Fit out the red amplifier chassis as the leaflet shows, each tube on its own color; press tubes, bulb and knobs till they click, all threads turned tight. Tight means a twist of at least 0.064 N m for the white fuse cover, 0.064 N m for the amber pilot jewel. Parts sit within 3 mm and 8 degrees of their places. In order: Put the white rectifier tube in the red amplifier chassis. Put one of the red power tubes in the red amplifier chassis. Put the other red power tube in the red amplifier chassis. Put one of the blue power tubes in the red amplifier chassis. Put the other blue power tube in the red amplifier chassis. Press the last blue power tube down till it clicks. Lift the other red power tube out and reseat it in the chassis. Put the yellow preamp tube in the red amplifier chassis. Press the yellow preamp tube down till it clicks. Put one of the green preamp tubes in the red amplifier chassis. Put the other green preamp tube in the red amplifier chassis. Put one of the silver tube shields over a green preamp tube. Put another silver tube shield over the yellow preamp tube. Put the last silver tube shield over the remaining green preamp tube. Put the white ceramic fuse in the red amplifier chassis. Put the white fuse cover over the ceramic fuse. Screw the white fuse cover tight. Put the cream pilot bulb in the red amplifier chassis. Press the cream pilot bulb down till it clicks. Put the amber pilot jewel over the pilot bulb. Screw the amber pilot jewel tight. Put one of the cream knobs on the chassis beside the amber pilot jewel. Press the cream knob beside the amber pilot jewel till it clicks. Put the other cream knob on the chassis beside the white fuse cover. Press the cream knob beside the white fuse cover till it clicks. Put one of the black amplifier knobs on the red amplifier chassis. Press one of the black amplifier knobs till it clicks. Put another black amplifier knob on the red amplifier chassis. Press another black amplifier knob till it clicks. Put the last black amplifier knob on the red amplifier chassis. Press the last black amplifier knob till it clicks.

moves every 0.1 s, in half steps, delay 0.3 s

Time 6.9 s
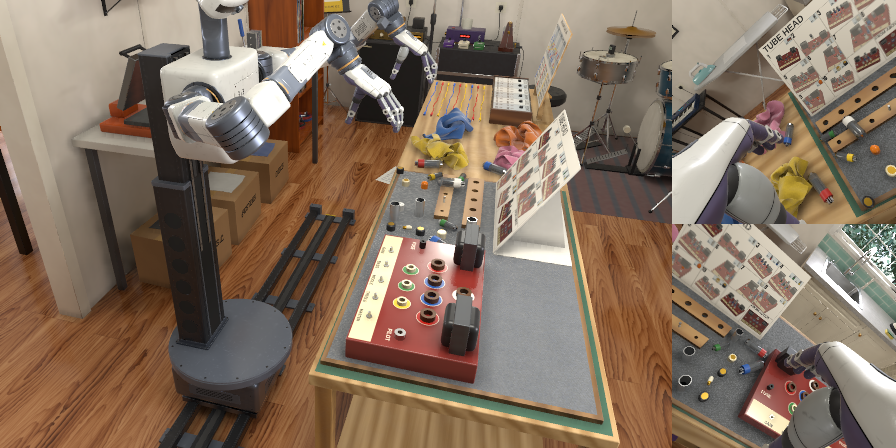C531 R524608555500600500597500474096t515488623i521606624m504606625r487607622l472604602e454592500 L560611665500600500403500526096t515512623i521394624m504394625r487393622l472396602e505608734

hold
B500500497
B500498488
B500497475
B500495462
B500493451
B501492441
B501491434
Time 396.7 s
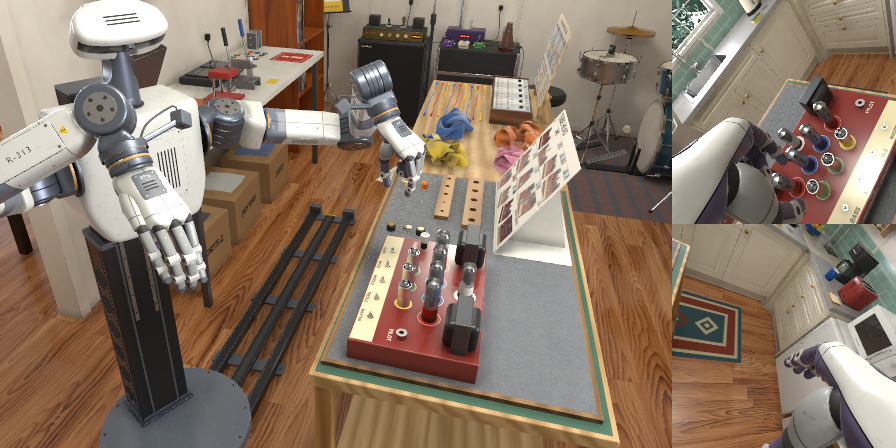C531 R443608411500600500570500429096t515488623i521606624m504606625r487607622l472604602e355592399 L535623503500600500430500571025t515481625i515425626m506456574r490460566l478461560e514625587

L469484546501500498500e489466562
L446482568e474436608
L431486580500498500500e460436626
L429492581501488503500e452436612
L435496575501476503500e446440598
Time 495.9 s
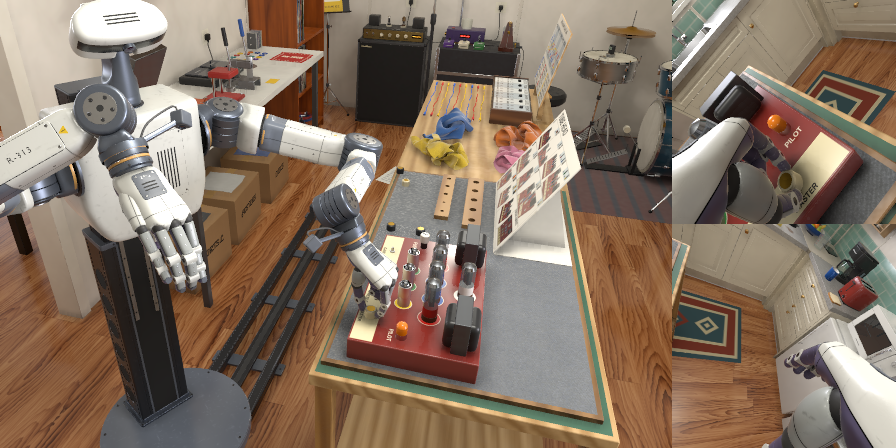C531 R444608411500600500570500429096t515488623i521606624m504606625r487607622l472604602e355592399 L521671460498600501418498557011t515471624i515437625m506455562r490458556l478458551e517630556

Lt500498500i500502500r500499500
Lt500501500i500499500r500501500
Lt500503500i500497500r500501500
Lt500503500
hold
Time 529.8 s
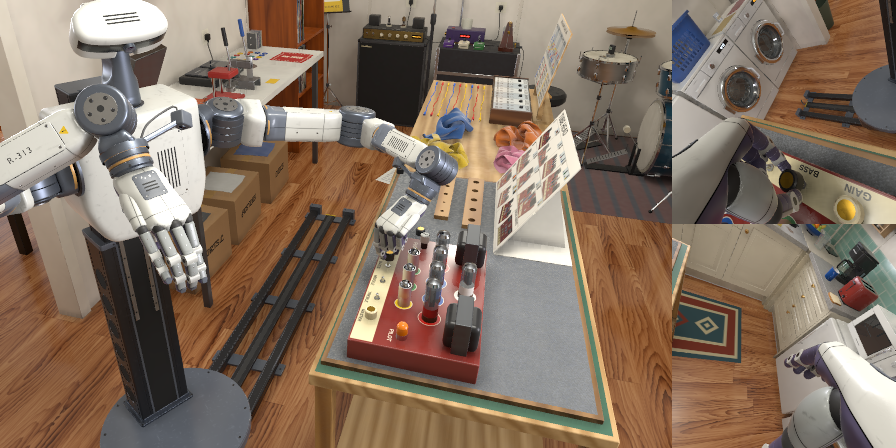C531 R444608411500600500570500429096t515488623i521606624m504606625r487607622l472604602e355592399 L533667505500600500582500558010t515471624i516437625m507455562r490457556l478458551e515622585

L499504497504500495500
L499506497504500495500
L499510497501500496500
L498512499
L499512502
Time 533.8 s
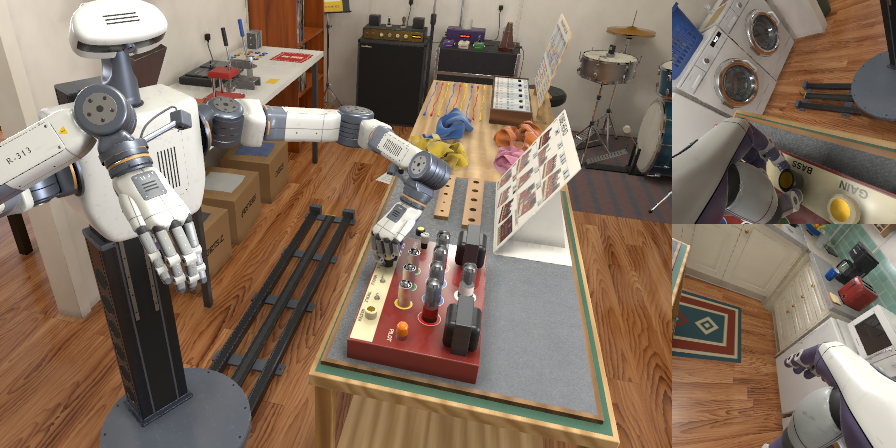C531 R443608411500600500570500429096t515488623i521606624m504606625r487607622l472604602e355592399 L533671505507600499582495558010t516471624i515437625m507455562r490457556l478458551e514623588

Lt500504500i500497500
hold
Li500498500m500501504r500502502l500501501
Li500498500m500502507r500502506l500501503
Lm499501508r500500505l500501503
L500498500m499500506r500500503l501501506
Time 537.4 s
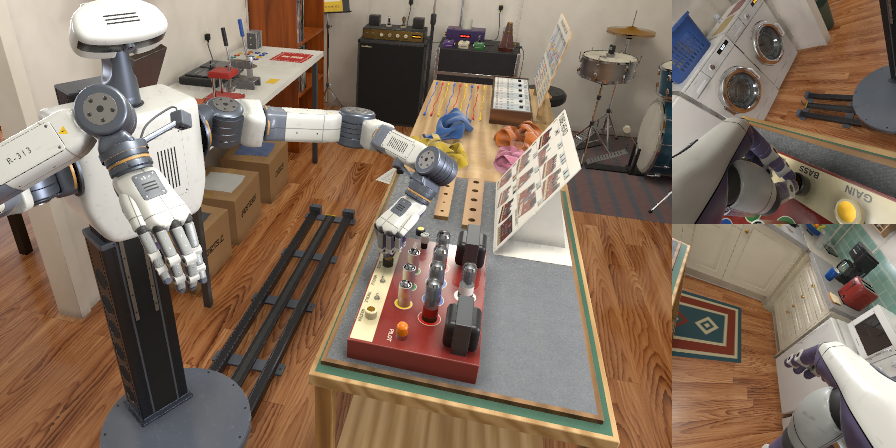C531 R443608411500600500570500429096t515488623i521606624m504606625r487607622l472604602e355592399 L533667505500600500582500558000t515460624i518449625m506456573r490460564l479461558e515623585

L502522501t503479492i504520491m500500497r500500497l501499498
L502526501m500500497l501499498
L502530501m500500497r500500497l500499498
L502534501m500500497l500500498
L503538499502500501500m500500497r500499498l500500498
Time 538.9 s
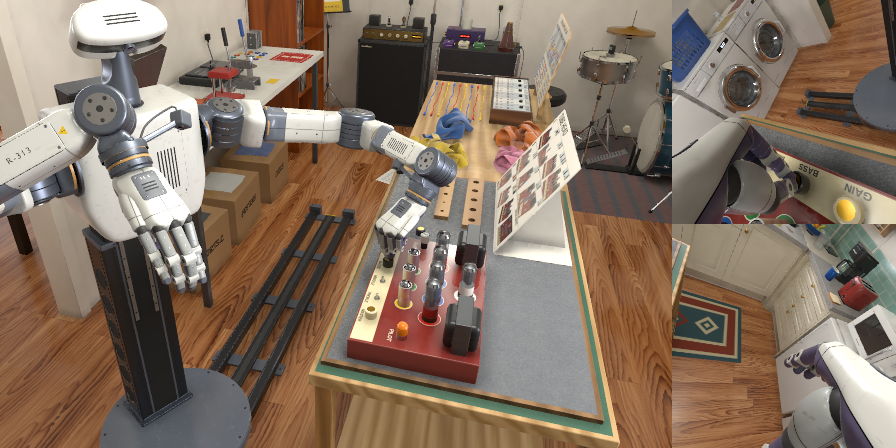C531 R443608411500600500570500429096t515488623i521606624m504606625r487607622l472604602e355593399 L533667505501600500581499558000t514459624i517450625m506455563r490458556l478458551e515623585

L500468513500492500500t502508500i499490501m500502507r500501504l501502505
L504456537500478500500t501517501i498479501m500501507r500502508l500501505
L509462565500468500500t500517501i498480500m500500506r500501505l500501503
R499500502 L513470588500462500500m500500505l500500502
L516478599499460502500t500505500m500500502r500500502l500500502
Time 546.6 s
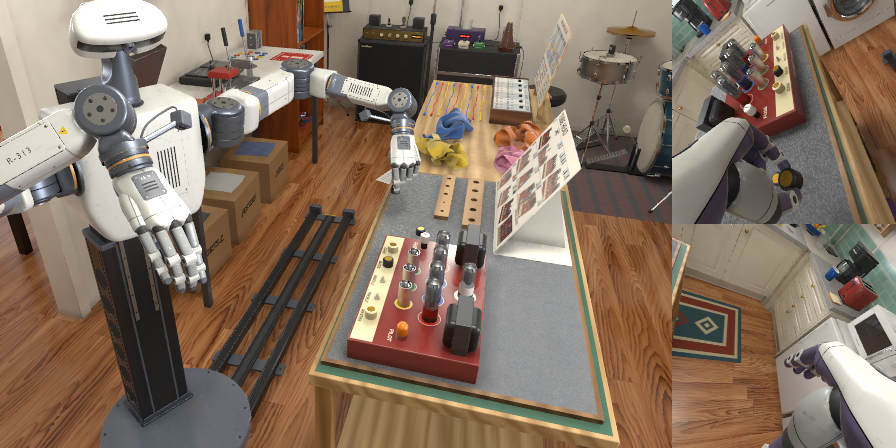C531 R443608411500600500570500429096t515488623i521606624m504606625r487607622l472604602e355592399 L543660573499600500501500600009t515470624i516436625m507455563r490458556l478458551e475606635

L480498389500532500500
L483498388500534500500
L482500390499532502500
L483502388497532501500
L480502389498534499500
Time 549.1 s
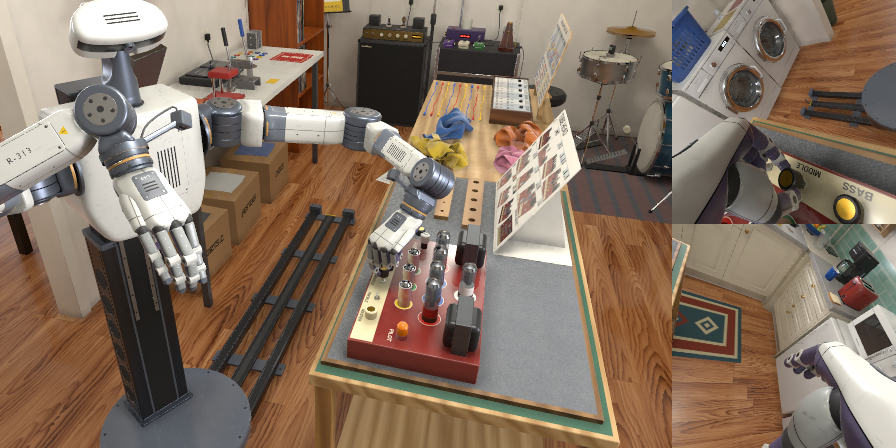C531 R443608411500600500570500429096t515488623i521606624m504606625r487607622l472604602e355592399 L529668491502600501582498558009t515470624i516436625m507455563r490458556l478458551e518619574

L500510500
L500510500
L500510500
L500510500e499498504
L500510500e499498504
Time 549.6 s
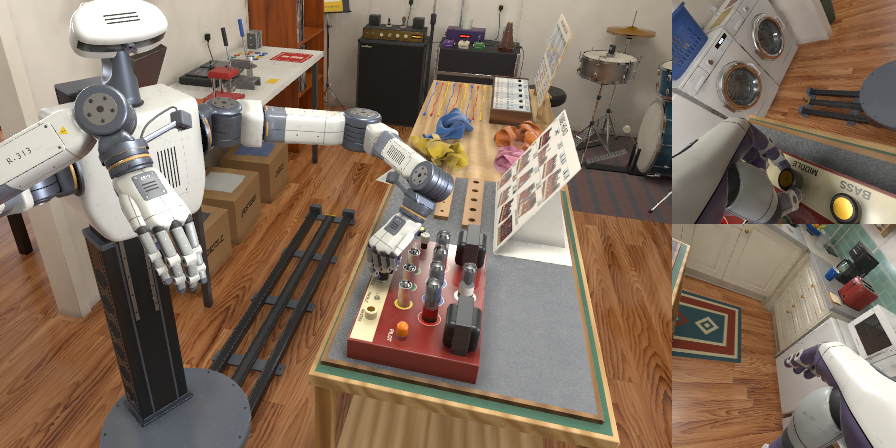C531 R443608411500600500570500429096t515488623i521606624m504606625r487607622l472604602e355592399 L529669490502600502582497557009t515470624i516436625m507455563r490458556l478458551e518620574

L502510501e499498502
hold
L500500500
hold
hold
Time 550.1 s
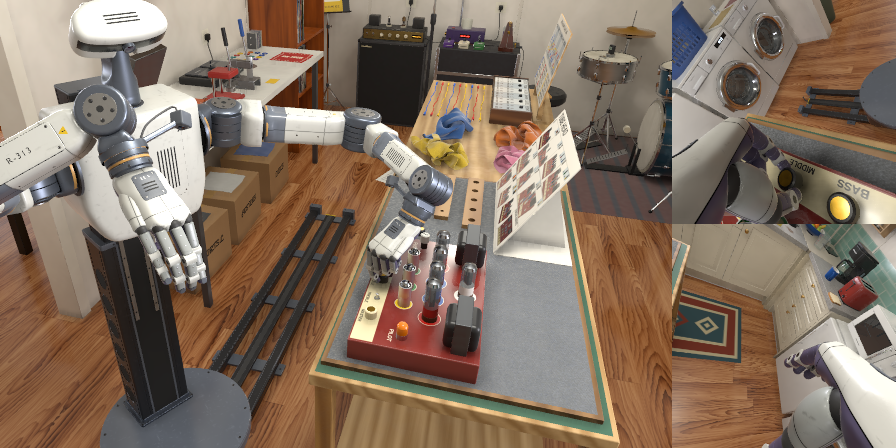C531 R443608411500600500570500429096t515488623i521606624m504606625r487607622l472604602e355592399 L529671490502600502582497557009t515470624i516436625m507455563r490458556l478458551e518620574

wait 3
Lt501491498i501509498r499499500
Lt500497499i500503499r500499500
Lt500501500i500499500r500501500
L502500501t500503500i500497500r500501500
Lt500504500i500496500
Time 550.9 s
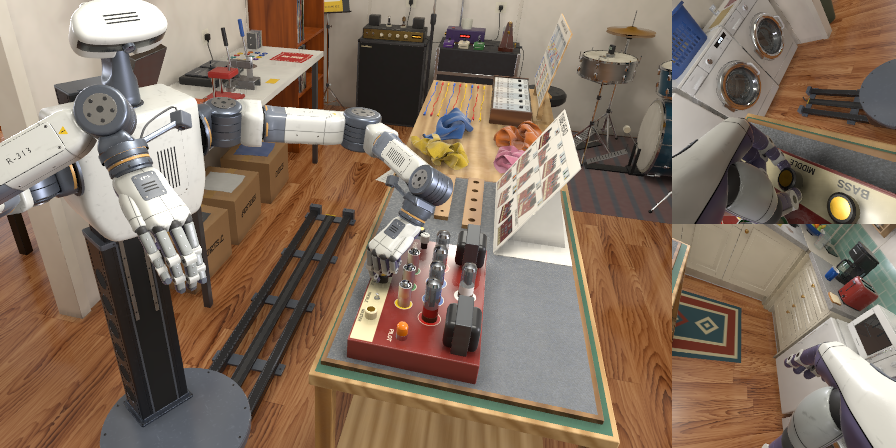C531 R443608411500600500570500429096t515488623i521606624m504606625r487607622l472604602e355592399 L529671490502600502582497557011t515471624i515435625m507455563r490458556l478458551e518620574

L500500500
Lt500503500m500501504r500501502l500501501
Lm500501506r500501506l501502505
Lm500500506r500501505l500501504
Lm499500506l500501503
Lm499500505r500500502l500500502
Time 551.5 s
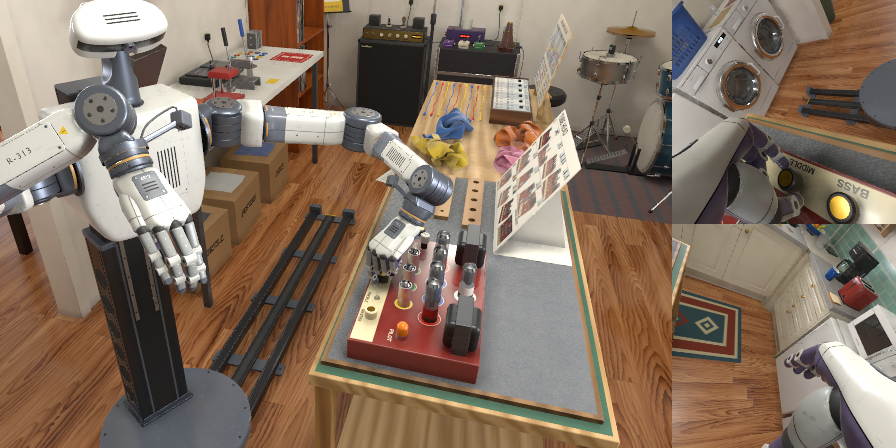C531 R443608411500600500570500429096t515488623i521606624m504606625r487607622l472604602e355592399 L529671491502600502582497557017t515475624i515431625m507456565r490459557l478459552e518620574

Lm500501503r500500502
L500498500m500500502r500500502l501500502
L500490500r500500502
L500480500r500500502l500500502
L500476500497500501500r500500502
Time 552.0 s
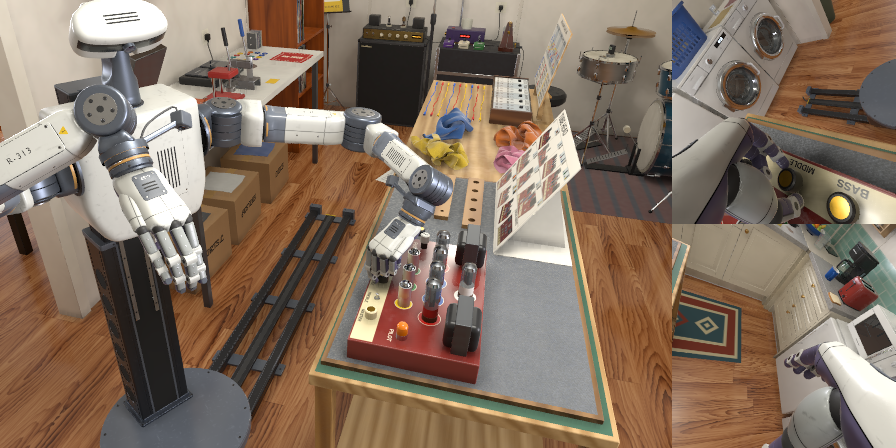C531 R443608411500600500570500429096t515488623i521606624m504606625r487607622l472604602e355592399 L529671491502600502582497557017t515476624i515430626m506457573r490460563l478460557e518620574

L500478500496500505500
L500486500l501501501
hold
hold
Lt500495500i499505500
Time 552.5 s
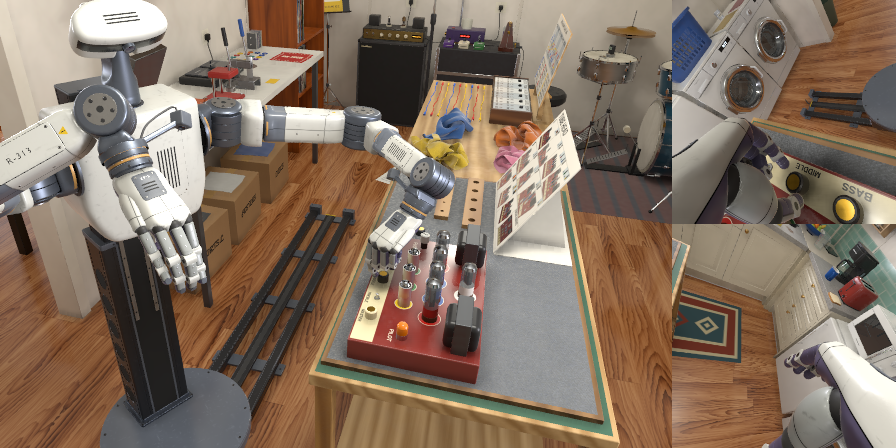C531 R443608411500600500570500429096t515488623i521606624m504606625r487607622l472604602e355592399 L529667491500600500582500558017t515476624i515430626m506457574r490460566l478460559e518619575

hold
Lt500495500i500506500
Lt500496500i501506500
Lt500496500i501506500
Lt500496500i501506500
Lt500496500i500506500
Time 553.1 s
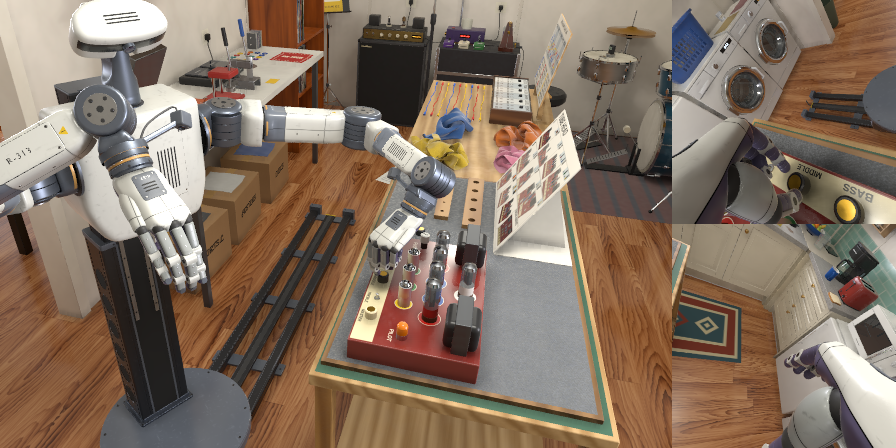C531 R443608411500600500570500429096t515488623i521606624m504606625r487607622l472604602e355592399 L529666490500600500582500558009t515471624i515436626m506457574r490460566l479461560e518619575

Lt500496500i500506500
Lt500495500i501506500
Lt500495500i501505499
Lt500495500
L498500499t500495500
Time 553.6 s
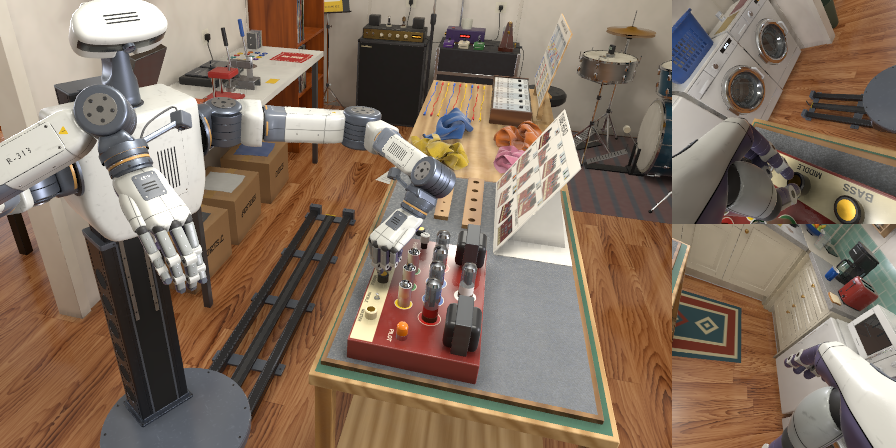C531 R443608411500600500570500429096t515488623i521606624m504606625r487607622l472604602e355592399 L529666490500600500582500558000t515464624i516445626m506457574r490460566l479461560e518619575

L499502497t500496499i500505499
L499506497t500494498i501508498m500500497r500500497l500500498
L498510499t500496498i501506498l500500497
L500512500t501495498m500500497r500500497
L500516500t500496499i500501500l500499499
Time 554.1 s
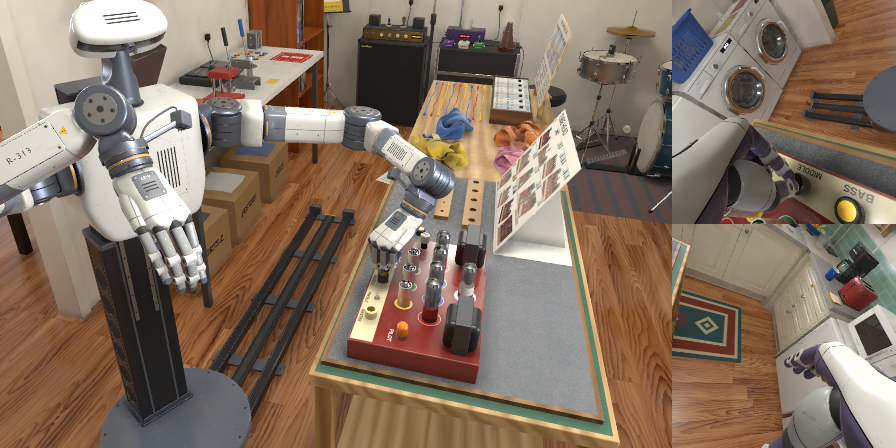C531 R443608411500600500570500429096t515488623i521606624m504606625r487607622l472604602e355592399 L529667490500600500582500558000t515460625i517449626m506456573r490460565l479461559e518619574

L502520501t501493498i501502499m500500501r500499500
L502522501t501490498i501505499m500500501r500500501
L502528501
L502532501t501487496i501509496m500500499r500500499
L502538501t502477491i503520491m500500497r500500497l500500498
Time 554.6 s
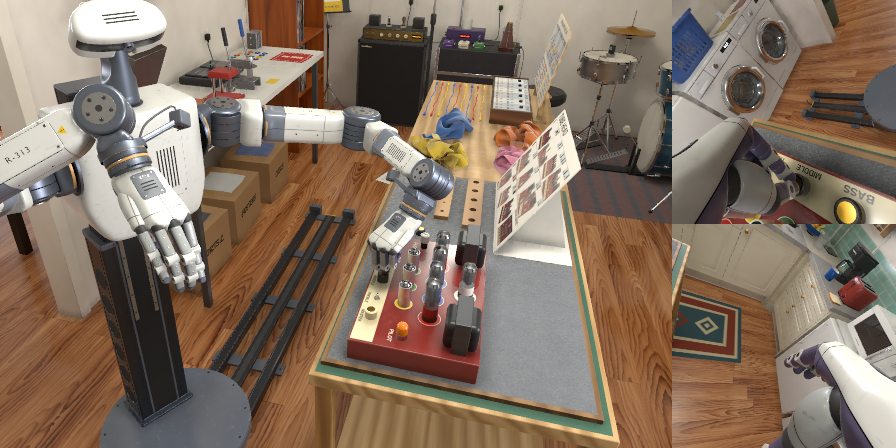C531 R443608411500600500570500429096t515488623i521606624m504606625r487607622l472604602e355592399 L529668490501600500582500558000t515461625i517451625m506457571r490459563l479460557e518619574

L502542501501502503500
L500546500m500500497r500500497l501499498
L506504496500500500500t502481493i502516493m500500497r500500497l501499498
R508504494 Lt501489496i500507497r499499498l500499498
Li500508497r499499500
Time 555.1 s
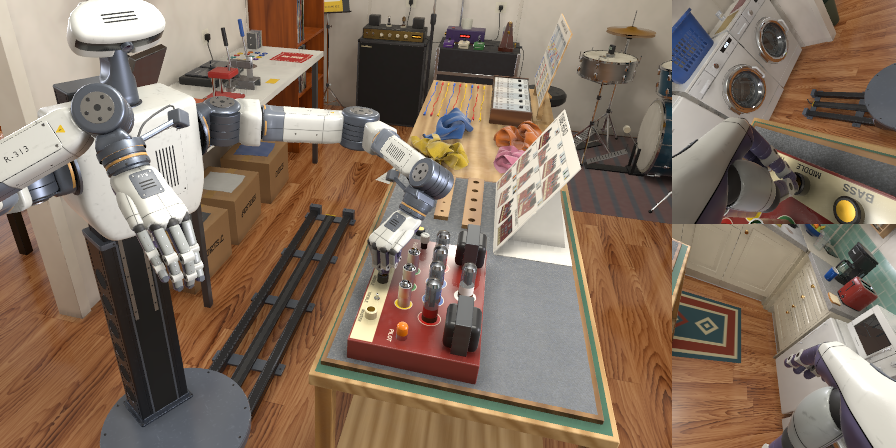C531 R443608412500600500570500429096t515488623i521606624m504606625r487607622l472604602e355592399 L529668490501600499582500558000t515460625i518451625m506456569r490460561l478460555e518620574

Lt502481492i502518492m500499500
L499506502t502479491i504521490m500499499r500499499
Lt503480492i504519492m500499498l500500499
Lt503479491i503519491
L503494503t503484493i503515493m501500500
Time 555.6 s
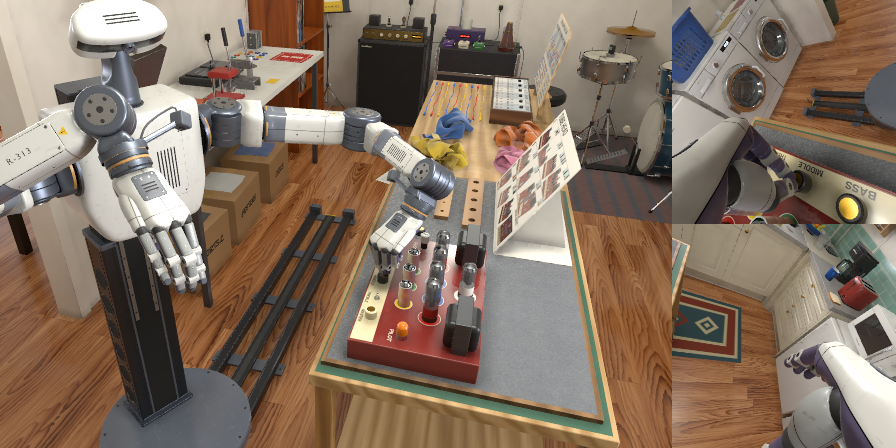C531 R443608411500600500570500429096t515488623i521606624m504606625r487607622l472604602e355593399 L529667490502600499582499558000t514459624i517450625m506456566r490459559l478459553e518620574

L507476511500496500500t502500498i501499499m500501504r500501502l501502502
L517464536500490500500t501516500i498480502m500500506r500501507l500501505
L528468570500484500500t501521500i499478501m500500506r500502507l500501504
L537480594499480502500t500517500m500500502r500500504
L542488602499478502500t500508500i499493499m500500502r500500502l500500502e476484580
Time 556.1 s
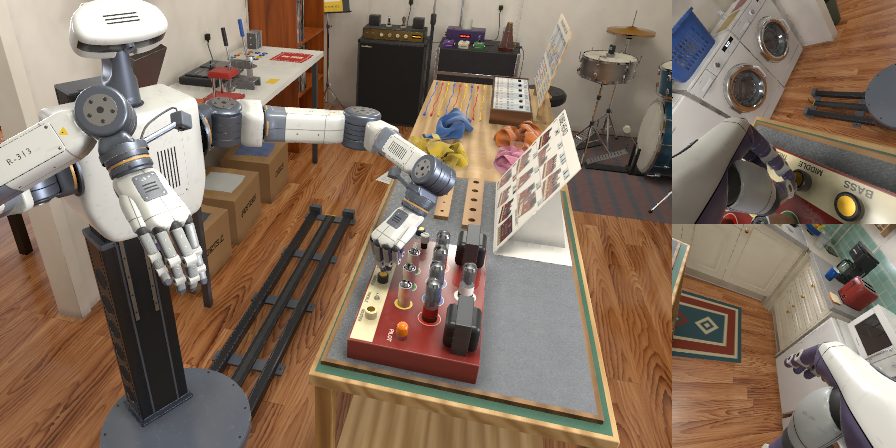C531 R444608411500600500570500429096t515488623i521606624m504606625r487607622l472604602e355593399 L530665491501600499581500559000t514460623i517448625m506456567r490459559l478460553e517619575

L544496603500480500500m500501504e473484575
L546502603500480500500t500500501i499500500r500500501e470486572
L544508603502480501500m500500502l501500501
L544510603502480501500i500501500
L544514603500480500500l501500501
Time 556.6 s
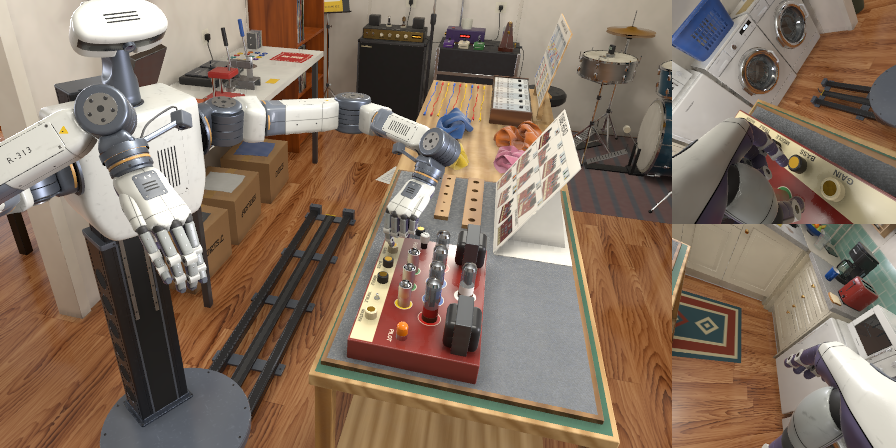C531 R444608411500600500570500429096t515488623i521606624m504606625r487607622l472604602e355592399 L540661515501600499569500572022t515479624i515427626m507457573r490460565l478460558e512616593

L544518603500480500500
L543526600501480498500l500501501
L542534596501482498500
L539542588500482500500
L533548575502484501500
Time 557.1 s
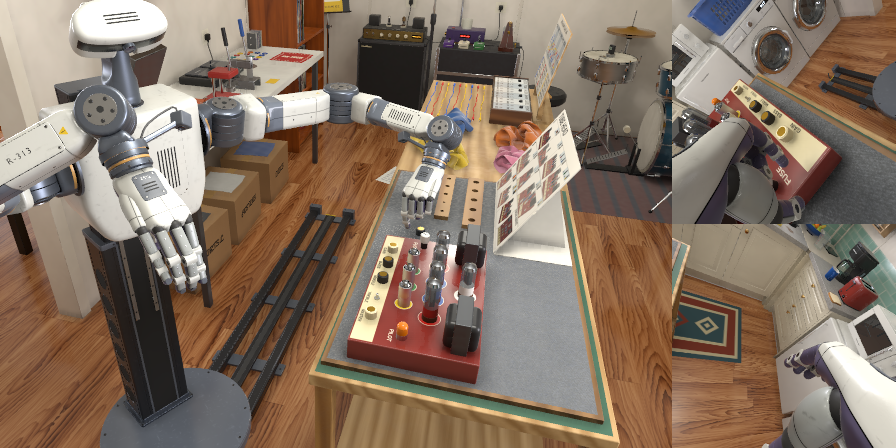C531 R443608411500600500570500429096t515488623i521606624m504606625r487607622l472604602e355592399 L552665543501600499554500584021t515478625i515428626m507456574r490460566l479461559e503614610

L525550556502486501500
L516544533501490498500
L508532518501494498500
hold
hold
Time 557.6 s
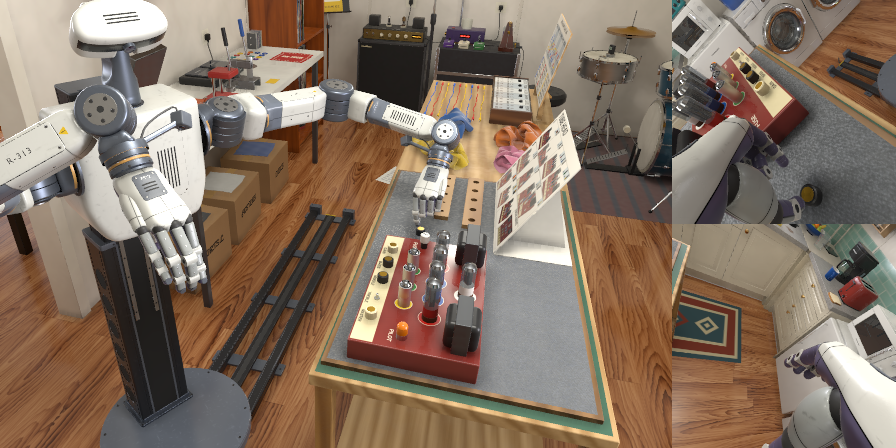C531 R444608411500600500570500429096t515488623i521606624m504606625r487607622l472604602e355592399 L560675560501600500543500590021t515478625i515428626m507456574r490460566l479461560e501614613

hold
L501514498499500502500
L501528498501502504500
L501534498
L501528498
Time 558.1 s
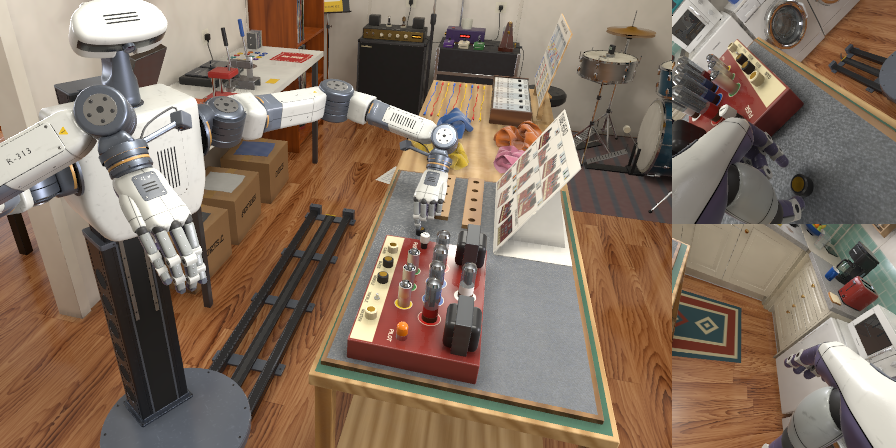C531 R443608411500600500570500429096t515488623i521606624m504606625r487607622l472604602e355592399 L560679561501600500542500591021t515478625i515428626m507456574r490460566l479461560e501614613

L500516500
hold
hold
L500500500
hold
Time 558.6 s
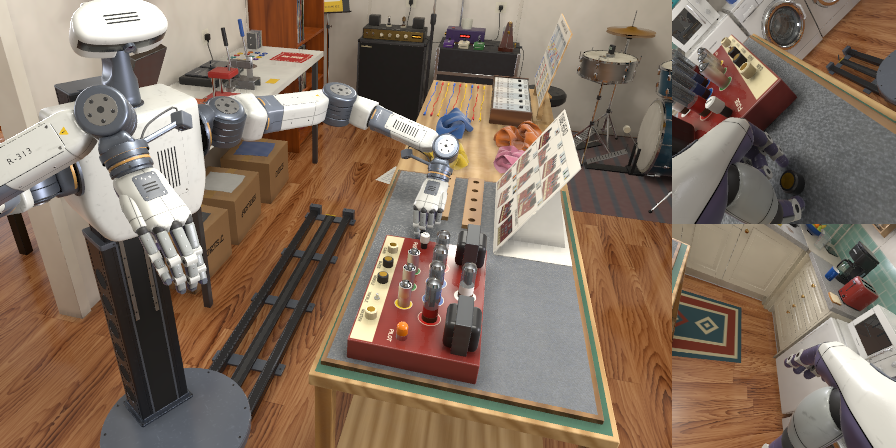C531 R444608411500600500570500429096t515488623i521606624m504606625r487607622l472604602e355592399 L560684561500600500543500590021t515478625i515428626m507456574r490460566l479461560e503616611

Lt501494500i500506500
L501502498
Lt500494500i500506500
Lt500495500i500506500
Lt499495500i500506500
Lt500498499i500503499
Lt500494498i501507497m500500499r500500499l500500499
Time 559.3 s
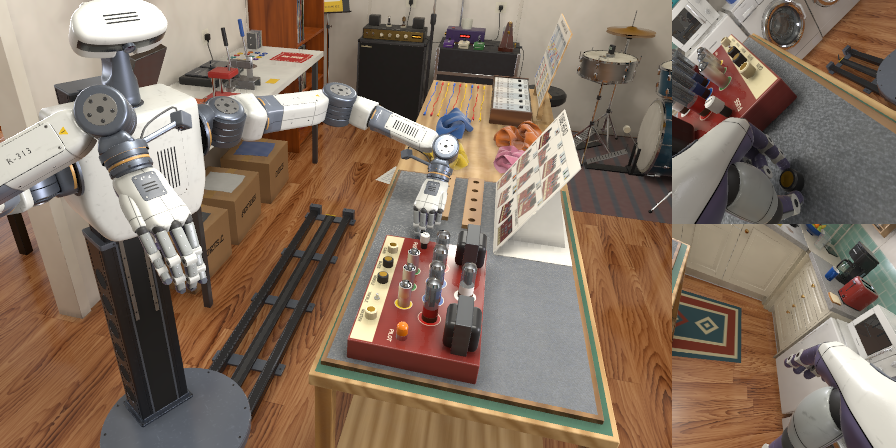C531 R443608411500600500570500429096t515488623i521606624m504606625r487607622l472604602e355592399 L560685560500600500543500590012t515472625i515434626m507456574r490460566l479461560e503616611

Lt501490497i502511496m500500497r500500497l501500497
Lt501488497i502512497
Lm500500497r500500497l501499497
Lm500500497r500500497l501499497
Lm500500497r500500497
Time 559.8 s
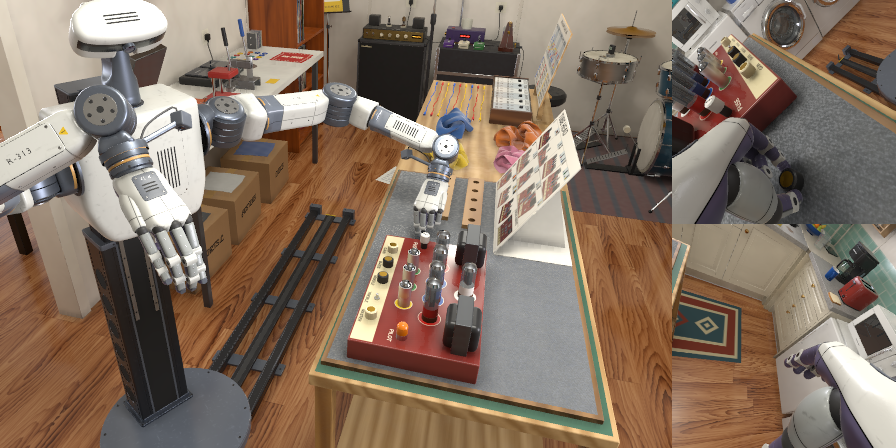C531 R443608411500600500570500429096t515488623i521606624m504606625r487607622l472604602e355592399 L560685561500600500543500590010t515471624i515437625m507456573r490460565l479461558e503616611

L498488499m500500497r500500497l500500498
L498466499
L493442485500504500500m500500497r500499497l500500498
L484430460500508500500
L473430437500514500500i501510497m500500497l500499498
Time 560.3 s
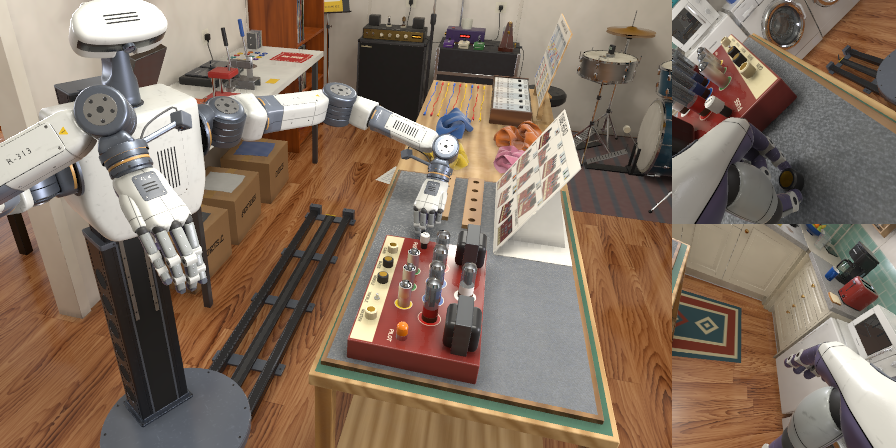C531 R444608411500600500570500429096t515488623i521606624m504606625r487607622l472604602e355592399 L560684560500600500543500590009t515471624i516437626m507456568r490460560l479460554e503616611

L467440420500516500500
L463452408500516500500t502488497m500499498r499499499l500499499
L460464403500516500500e523498472
L459472400500516500500
L460476399498516499500m500500499r500498499l500499500
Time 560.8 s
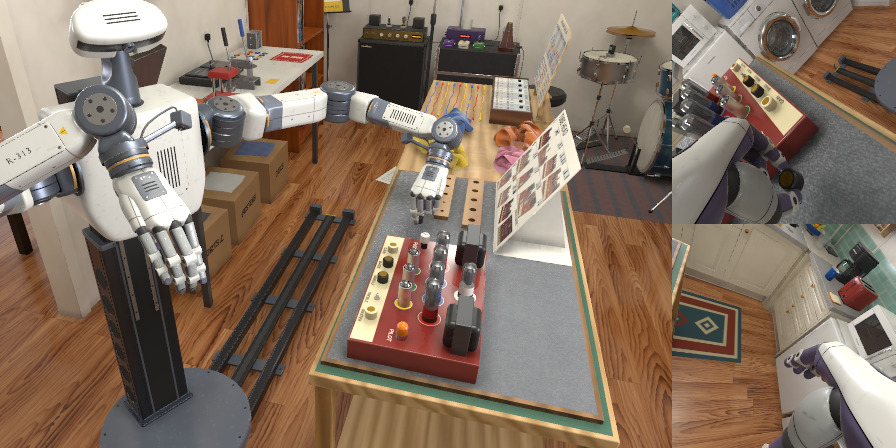C531 R443608411500600500570500429096t515488623i521606624m504606625r487607622l472604602e355592399 L555667547500600500551500586010t515471624i515437625m507456564r490459557l478459551e504614609

L457482400500516500500
L458486398500516500500
L458488398499516502500
L458492398497514501500e527504437
L458496398498516499500e527498429
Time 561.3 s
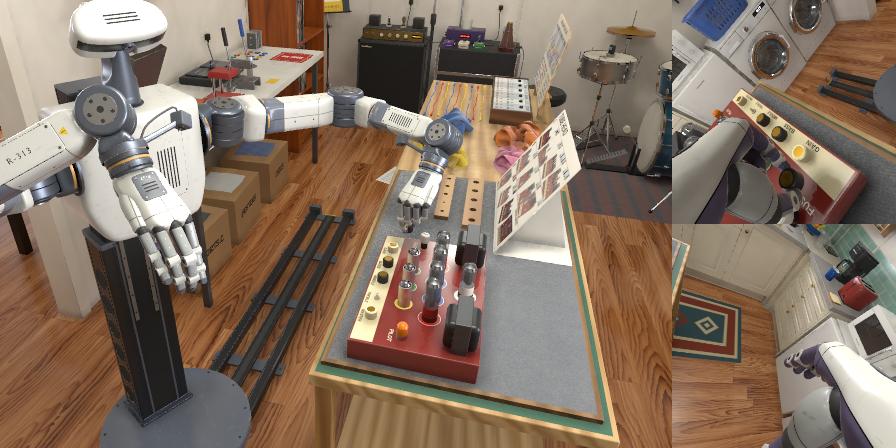C531 R443608411500600500570500429096t515488623i521606624m504606625r487607622l472604602e355592399 L545661525501600500561499579010t516471624i515437626m507455563r490457556l478458551e509615601

L458500398498516499500e525500424
L458502398500516500500
L460504399500516500500
L460510403498518499500
L464516415498516499500
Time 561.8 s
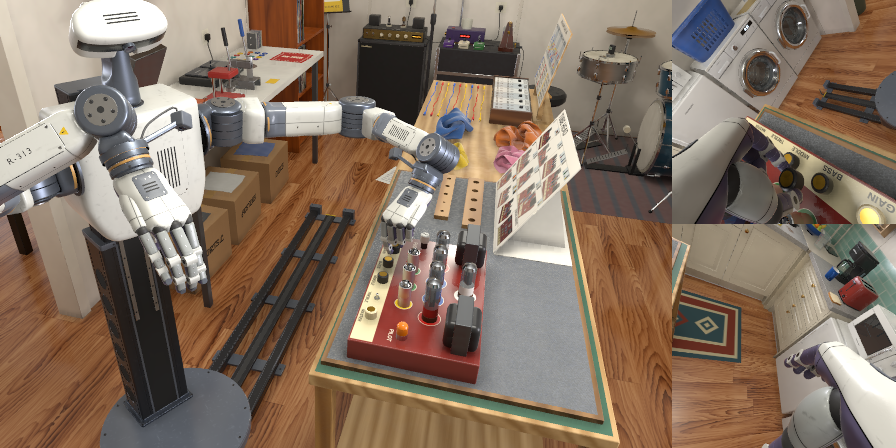C531 R443608411500600500570500429096t515488623i521606624m504606625r487607622l472604602e355592399 L533659496500600500573500569010t516471624i515437626m507455563r490457556l478458551e517616580

L475524440500512500500
L486532467500508500500
L497530490
L502518501
hold
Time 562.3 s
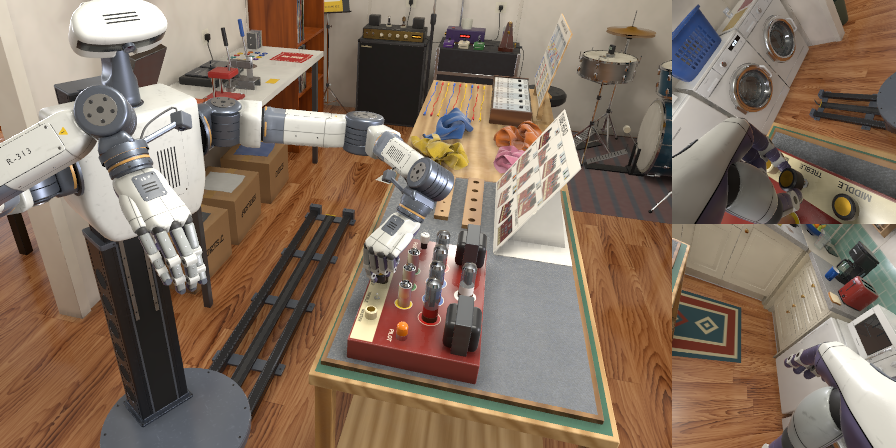C531 R443608411500600500570500429096t515488623i521606624m504606625r487607622l472604602e355592399 L525662476500600500581500559010t516471624i515437626m507455563r490457556l478458551e519619563

Lt500489497
hold
hold
L500502500497500503500
L501506503496500505500
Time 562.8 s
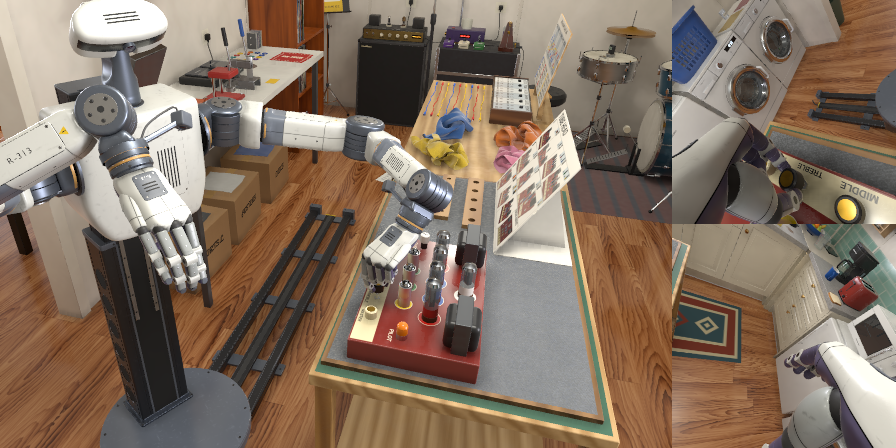C531 R444608411500600500570500429096t515488623i521606624m504606625r487607622l472604602e355592399 L525667475501600499582500558010t516471624i515437626m507455563r490457556l478458551e519620562

L501506503496500505500
L500506500
L501506498
L500510500
L500510500
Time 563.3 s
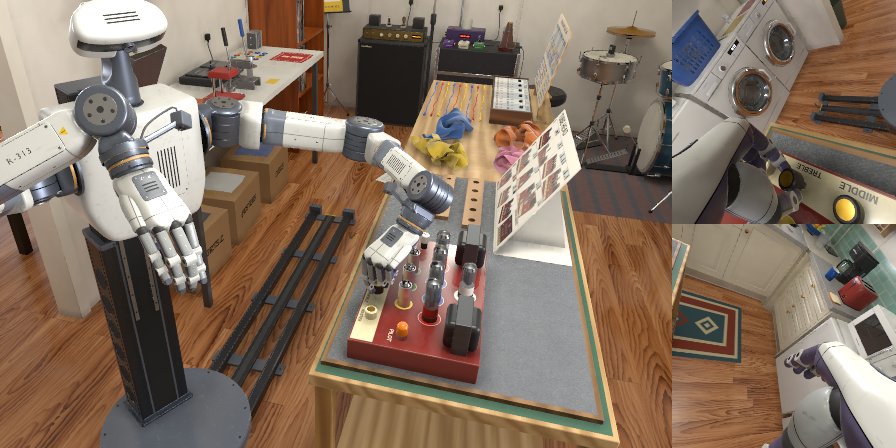C531 R444608411500600500570500429096t515488623i521606624m504606625r487607622l472604602e355592399 L525667475498600497582503558010t515471624i515437626m507455563r490457556l478458551e518622563

L500512500
L500512500
L500512500
L500510500e501498498
L500510500e501498498
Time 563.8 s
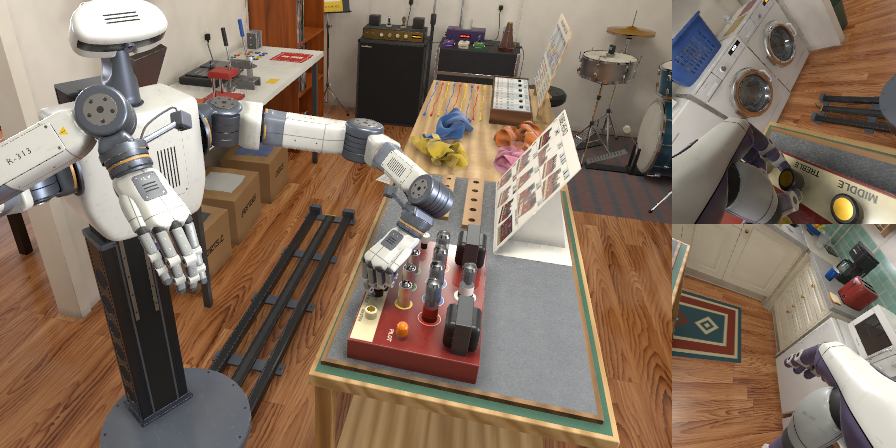C531 R443608411500600500570500429096t515488623i521606624m504606625r487607622l472604602e355592399 L525670475498600497582504558010t515471624i515437626m507455563r490457556l478458551e518623562

Le500498500
R500500500 L500500500
hold
hold
hold
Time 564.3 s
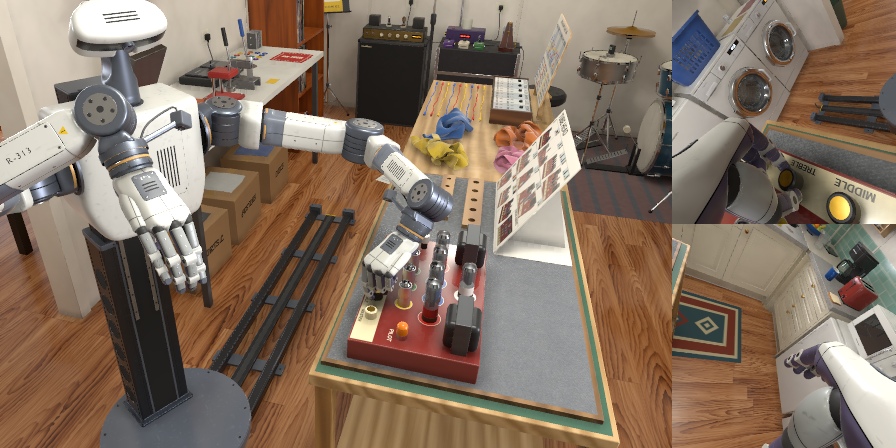C531 R443608411500600500570500429096t515488623i521606624m504606625r487607622l472604602e355592399 L525672475498600497582504558009t515470624i515437625m507455563r490457556l478458551e518623562

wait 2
Lt501491497i502509497
Lt500496499i500504499
Lt500501500i500499500
Lt500503500i500497500
Lt500504500i500496500
